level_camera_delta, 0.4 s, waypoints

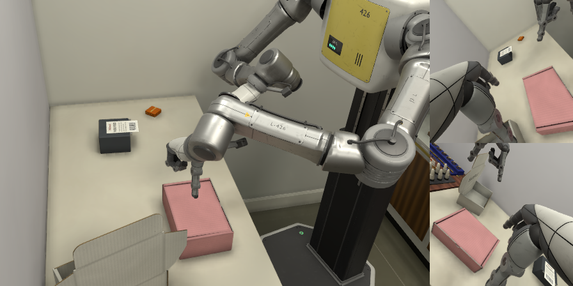R 101 762 1116, -10 99 -5, -87 -11 -48, 74, tips 9 -10 133, 17 112 134, 6 47 86, -12 44 77. L -23 734 875, -4 100 6, 52 7 -85, 74, tips 9 10 133, 16 -112 134, 7 -47 80, -11 -44 71. Base. Camera 1037, 4 58 81, 100 -7 0

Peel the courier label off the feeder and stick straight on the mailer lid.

R487507515499501505493t501507501i500496501m501500495r501500494 L502509499500500500494t500494501i500505501m500500500r500500500 B500500500
